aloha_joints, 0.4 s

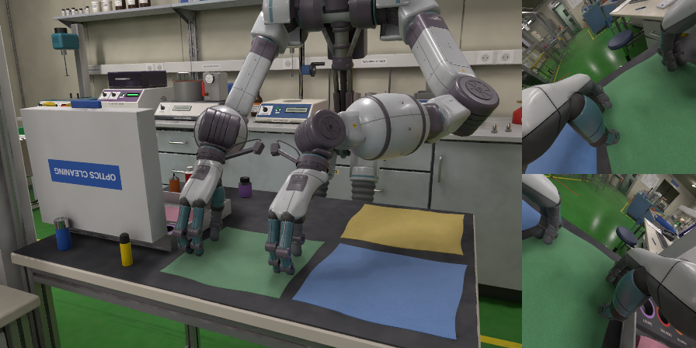R joints 43 13 -32 80 8 -70 31, 802 -81 22, 0 0 -100, 100 -1 0, 55, tips 21 21 153, 30 96 155, 6 96 154. L joints 56 27 -57 80 25 -62 47, 808 114 20, 0 -1 -100, -100 1 0, 55, tips 21 -20 153, 30 -95 154, 6 -95 154. Torso joints 552. Base. Camera 1510 387 377, -88 -41 -25, -42 91 -3
[0.971, 0.478, -0.999, 1.393, 0.433, -1.085, 0.815, 0.46, 0.021, -0.020, 0.153, 0.030, -0.095, 0.154, 0.006, -0.095, 0.154, 0.750, 0.224, -0.562, 1.402, 0.143, -1.216, 0.541, 0.46, 0.021, 0.021, 0.153, 0.030, 0.096, 0.155, 0.006, 0.096, 0.154, 0.552, 0.000, 0.000, 0.000]

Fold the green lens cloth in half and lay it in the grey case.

[0.972, 0.477, -0.999, 1.389, 0.432, -1.083, 0.814, 0.45, 0.022, -0.023, 0.153, 0.030, -0.094, 0.154, 0.006, -0.094, 0.155, 0.753, 0.222, -0.562, 1.393, 0.142, -1.208, 0.539, 0.45, 0.022, 0.023, 0.153, 0.030, 0.093, 0.155, 0.006, 0.095, 0.154, 0.551, 0.000, 0.000, 0.000]
